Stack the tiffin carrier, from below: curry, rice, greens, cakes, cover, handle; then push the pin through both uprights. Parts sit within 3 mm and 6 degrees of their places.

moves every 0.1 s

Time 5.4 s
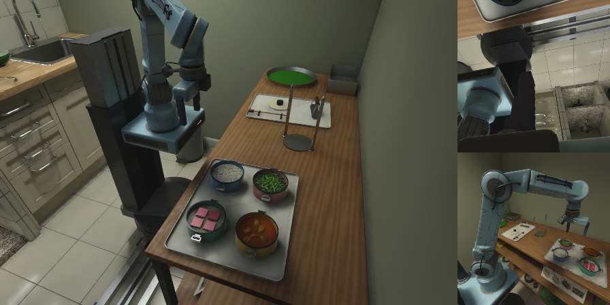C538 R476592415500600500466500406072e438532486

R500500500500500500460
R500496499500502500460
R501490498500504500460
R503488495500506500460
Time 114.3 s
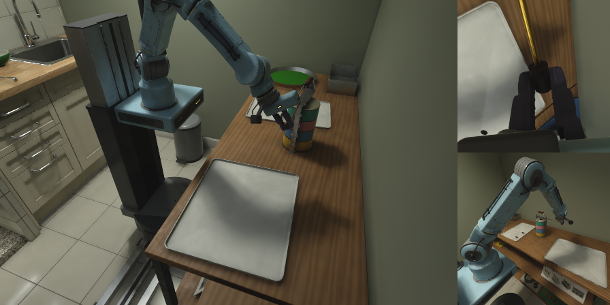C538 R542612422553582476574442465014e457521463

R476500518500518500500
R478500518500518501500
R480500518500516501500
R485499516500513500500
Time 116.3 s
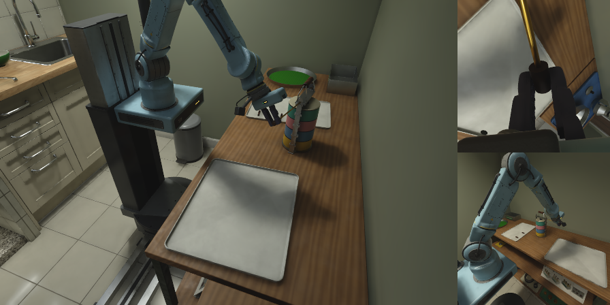C538 R534612428546582465564442449014e463514480

R489500512500510500500
R502500500500498500500
R514500489500487500500
R521500485501483500500
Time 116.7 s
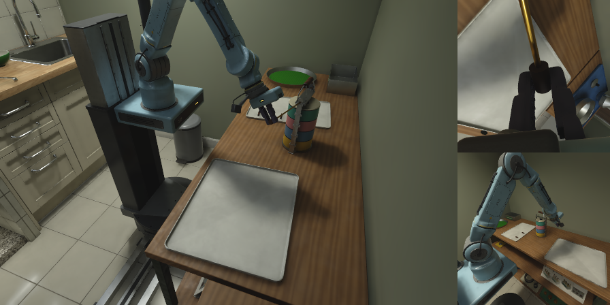C538 R534612428546582465564443449014e463514480

R521499486500483500500
R513498492500490499500
R505499498
hold
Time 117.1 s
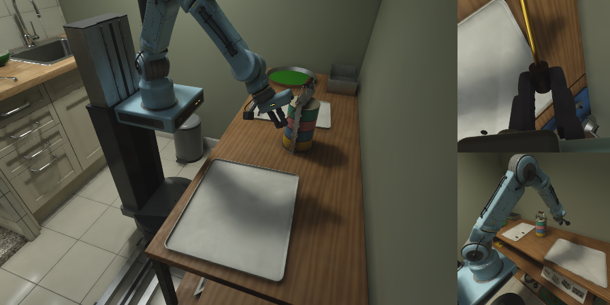C538 R539612424551582473571443460014e459519468

R500500501500500500500
R500500501
R502500500500499500500
R511500496500492500500e498509485
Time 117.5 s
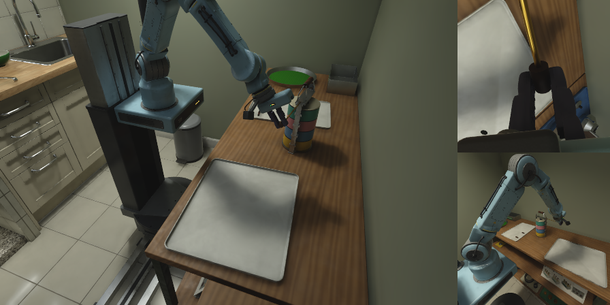C538 R540612424551582473572443460014e459519468

R521500492500485500500
R527501491501481499500
R524500493501483499500
R506500501500497499500
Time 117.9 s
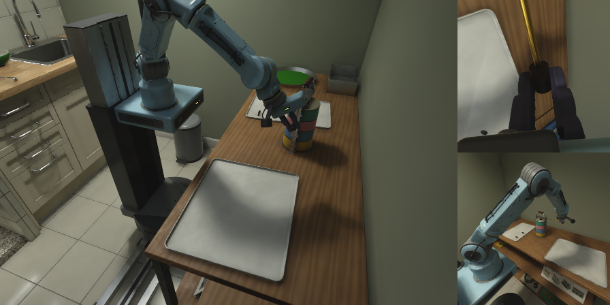C538 R549612420556582487579443478014e456529454

R486499508500511500500
R477499513500517500500
R477500514500517500500
R478501516500517501500
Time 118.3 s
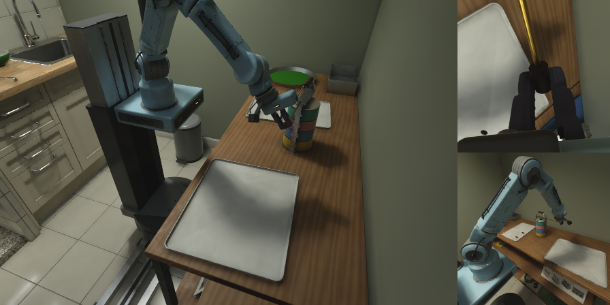C538 R541612423552582475572442462014e458520466

R479500517500517501500
R481500518500517500500
R483500517500515500500
R495499507500505500500
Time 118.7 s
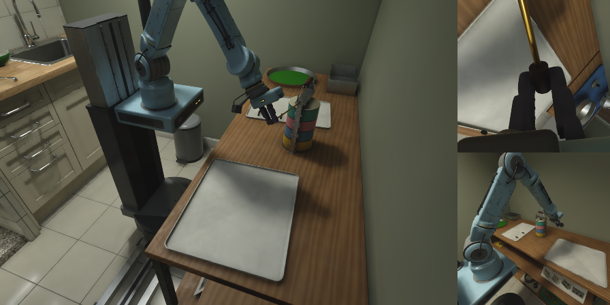C538 R532612430544582463560442445014e465513485

R510499494500491500500
R520501487501483500500
R523500486501482500500
R524499488500482499500
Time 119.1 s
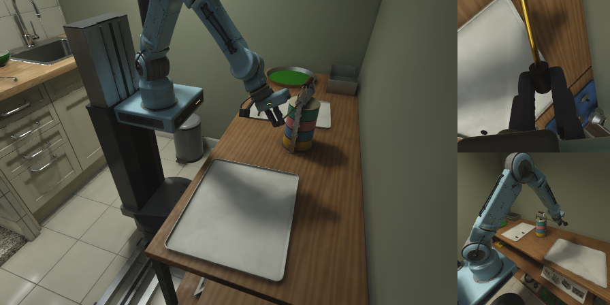C538 R539612425549582472570443457014e460517471

R525499489500481499500
R526499491500481499500
R526499493500482499500
R513500498501491499500
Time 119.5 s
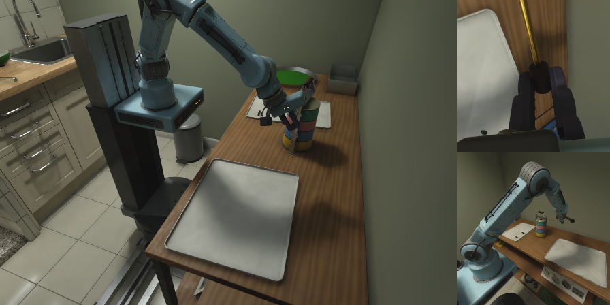C538 R549612420555582486579443479014e456529454

R492501505501506499500
R479500511500516499500
R476499514500518500500
R477500515501518501500
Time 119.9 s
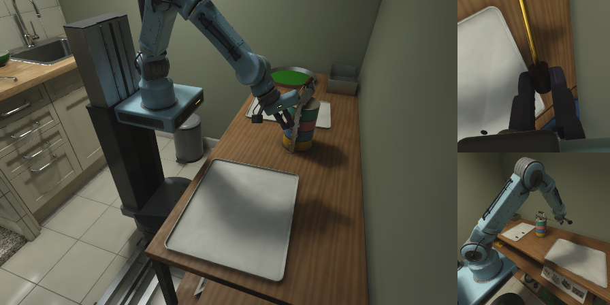C538 R544612423554581479575442468014e458521464

R478500517501518501500
R479500518500518500500
R482500518500516500500
R489499513500511501500
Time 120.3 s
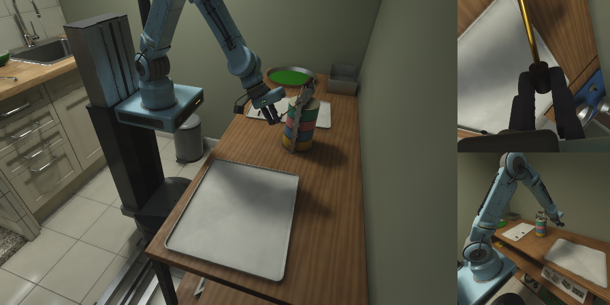C538 R534612430545582464562443446014e465513483

R503499501500498500500
R514500490500487500500
R520501485500483500500
R522500486500482499500
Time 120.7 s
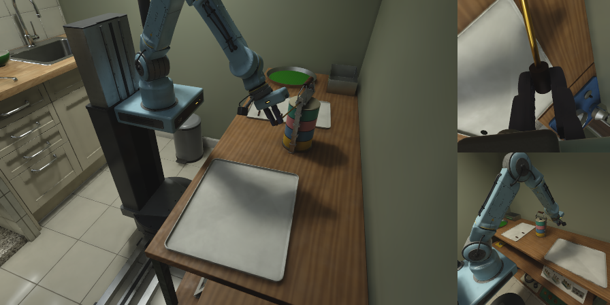C538 R538612427548582470569443454014e461516474

R523499488500482499500
R524499489500482499500
R526499491500482499500
R523499494500484499500
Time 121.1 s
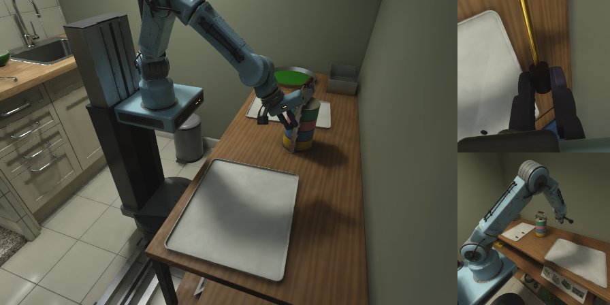C538 R548612422555582485578443475014e456528455

R504499501500498500500
R485500507500512500500
R477499512499518500500
R476500513500518500500
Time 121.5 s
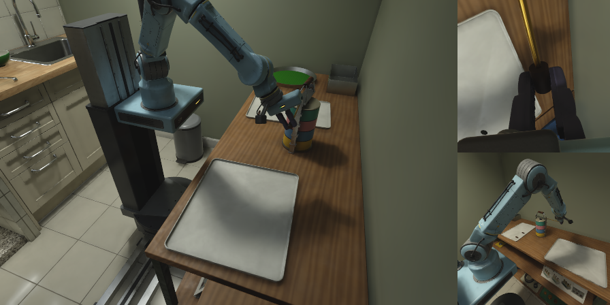C538 R545612423554582479575442468014e457523461

R477501515500518500500
R478500517500518501500
R481499517500517501500
R483499517500515500500
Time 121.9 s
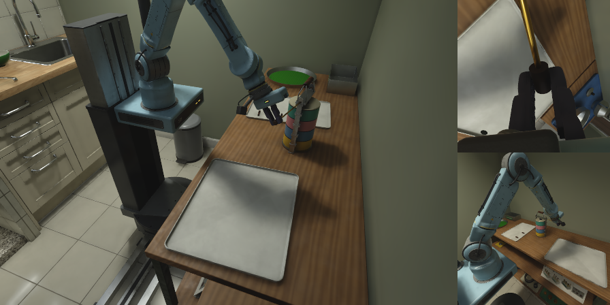C538 R535612429546582466564443448014e464514481

R494499508500506500500
R508499495500493500500
R517500488501485500500
R520500487500482499500
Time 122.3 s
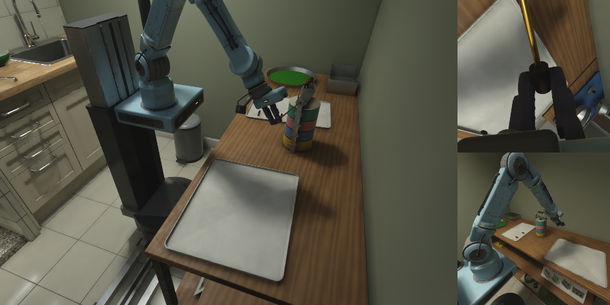C538 R537612428547582468567443451014e463515477

R522499488500482499500
R524499489500482499500
R525499491500481499500
R525499493500481499500
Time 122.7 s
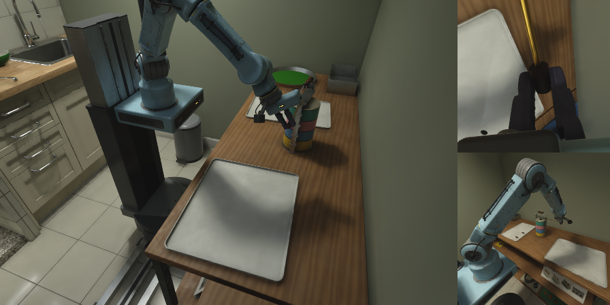C538 R546612423554582482577443472014e456525458

R516499497
R497500504500503499500
R482500510500514500500
R476500513500518500500
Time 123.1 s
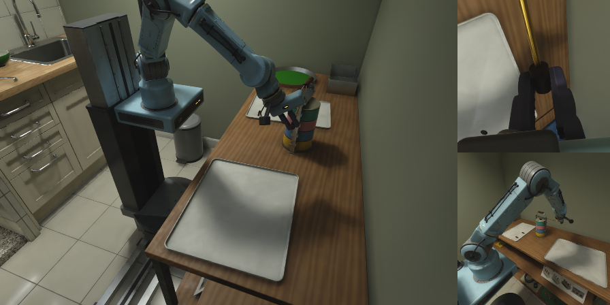C538 R546612423555582481576442471014e456525458

R477500515500518501500
R478500516500518501500
R480500517500517501500
R482499518500516500500
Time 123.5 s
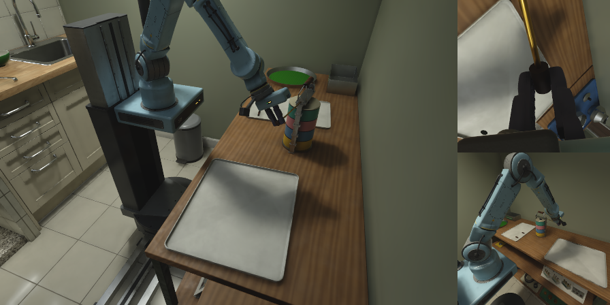C538 R537612429547582468566443451014e463515478

R487499514500512500500
R500499503500501500500
R512499492500489500500
R519500488500483500500
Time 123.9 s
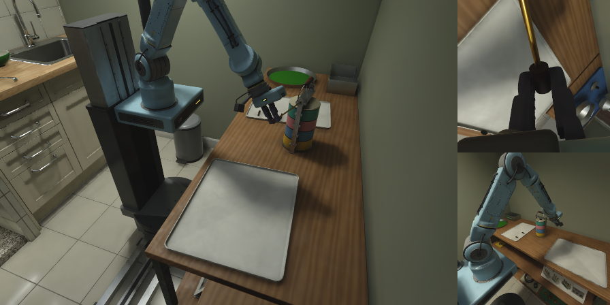C538 R536612430546582466564443449014e464514480

R520499488500482499500
R514498492500488499500
R507498498
hold
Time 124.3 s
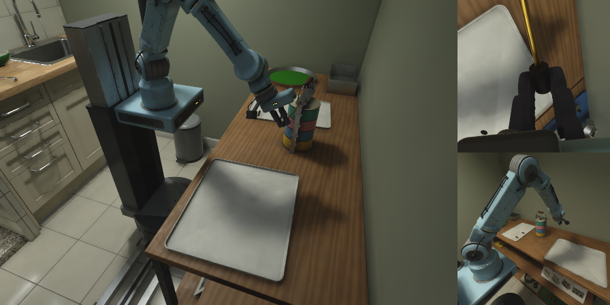C538 R541612426551582474572443461014e459519467

hold
R511500497501492499500
R521500493501484499500
R526501491501481499500e492530461
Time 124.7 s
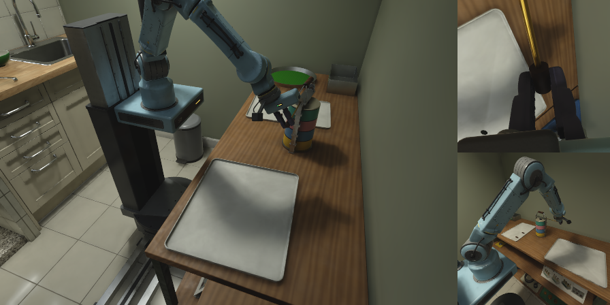C538 R546612424554582481576443470014e456524459

R523500494500484499500e497527470
R505499501500497499500
R486500507500511500500
R477499512500517500500
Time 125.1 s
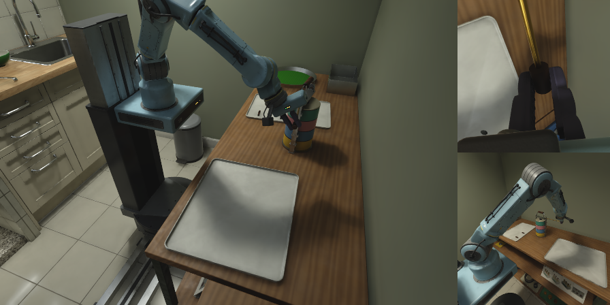C538 R548612423555582484577442473014e456527456

R477500514500517500500
R478501515500518501500
R479500517500518501500
R482500517500516501500
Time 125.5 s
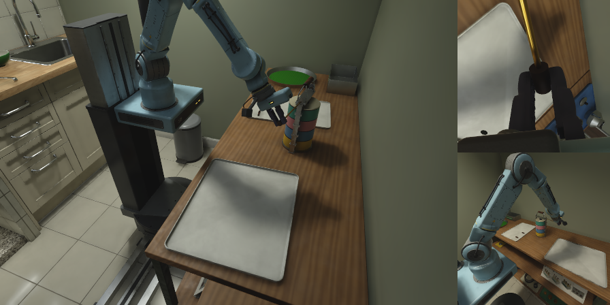C538 R538612428549582469567443453014e462516475

R484499517500515501500
R494499508500506500500
R508500496500493500500
R517501488500484500500
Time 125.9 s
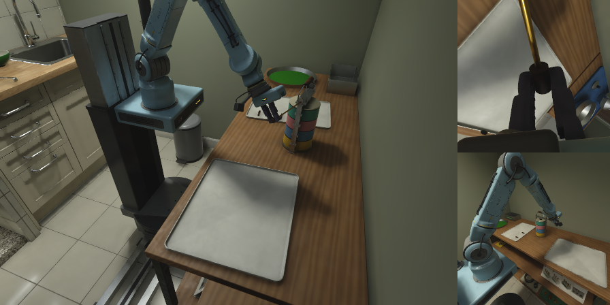C538 R536612431545582466564443448014e465514482

R521500488500482499500
R522499488500482499500
R523499490500482499500
R525499491500481499500
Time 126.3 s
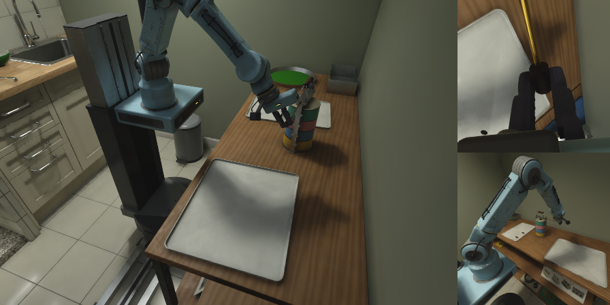C538 R545612425553582479575443467014e457523462

R526499493500481499500
R516499497500488499500
R496500504500503499500
R481499510500515500500
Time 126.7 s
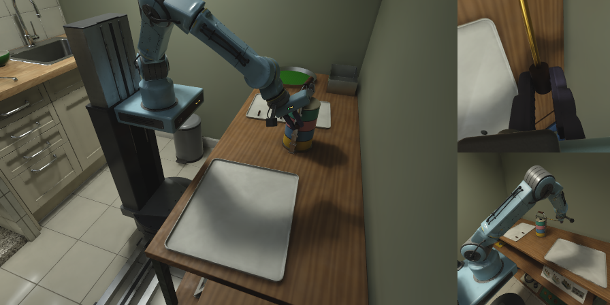C538 R550612423556582486578442477014e455529453

R477500513500518501500
R478500514501518501500
R479500516500517500500
R481500516500517500500
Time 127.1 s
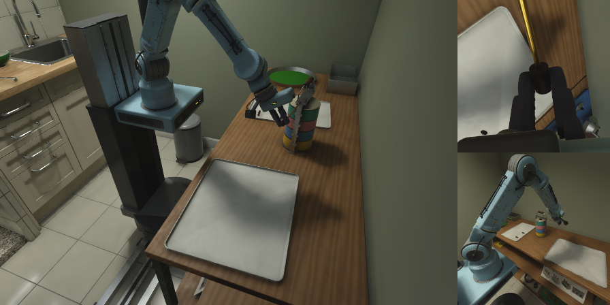C538 R540612428550582471569442456014e461517472

R482500517500516501500
R487499515500513501500
R499499505500502500500
R511500493500489500500
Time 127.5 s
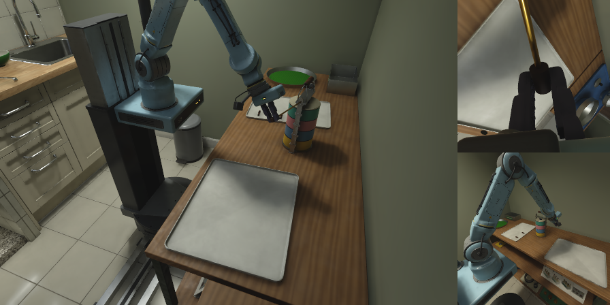C538 R535612432544582464561443445014e466513485

R518500487500483500500
R521499488500482499500
R523499489500481499500
R524499491500481499500
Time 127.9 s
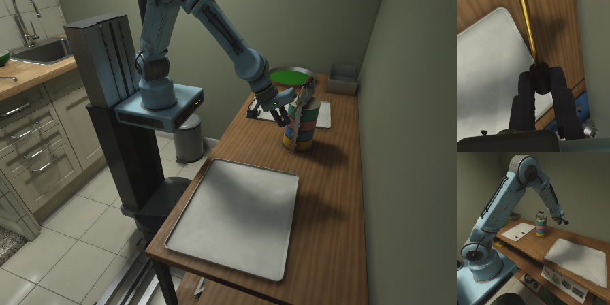C538 R543612426552582476574443463014e458521465

R525499492500481499500
R524499494500482499500
R510500500501493499500
R491500506501507499500
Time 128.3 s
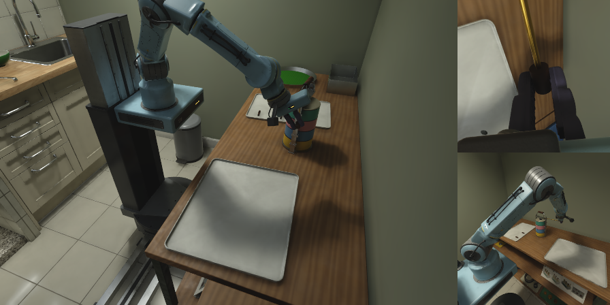C538 R551612423556582488580443480014e455531451

R480499511500516500500
R478500513500518501500
R478501515500518501500
R479500516500518500500
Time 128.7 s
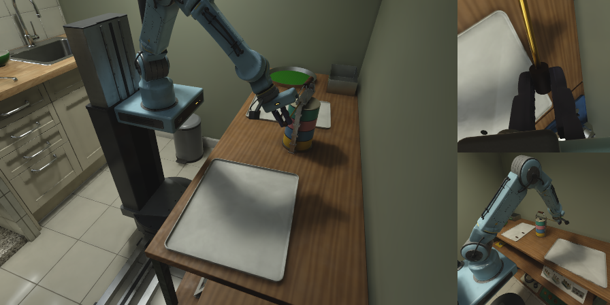C538 R543612427552582476573443462014e459519468

R481500517500517500500
R484500517500516501500
R490499512500510501500
R502499501500498500500
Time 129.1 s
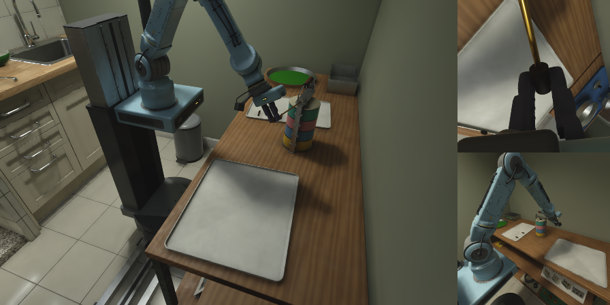C538 R535612433544582463561443445014e466513486

R513500492500488500500
R519500489500483500500
R521499489500482499500
R523499490500482499500
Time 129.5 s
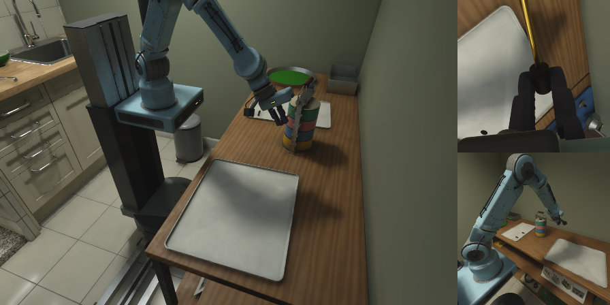C538 R542612428550582474572443459014e459519469

R524499491500481499500
R525499493500481499500
R522499495500483499500
R507499501500495499500
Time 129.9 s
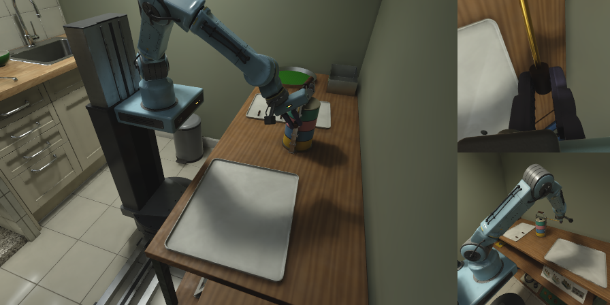C538 R551612424556582488580443480014e455531451

R488500507501510499500
R479500512500517500500
R478500513500518500500
R479501515501518501500
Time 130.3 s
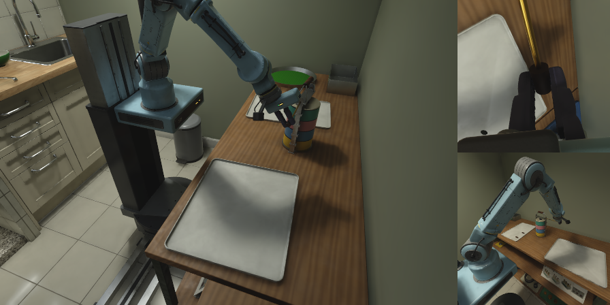C538 R544612427553582477573442464014e458521464

R480500516500518501500
R482500517500517500500
R484499517500516500500
R493498510
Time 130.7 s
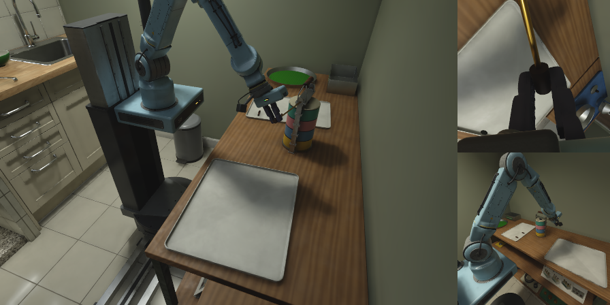C538 R536613433545582464561443446014e466513484

R506499499500495500500
R515500491500486500500
R519500488500482500500
R519498490500483499500
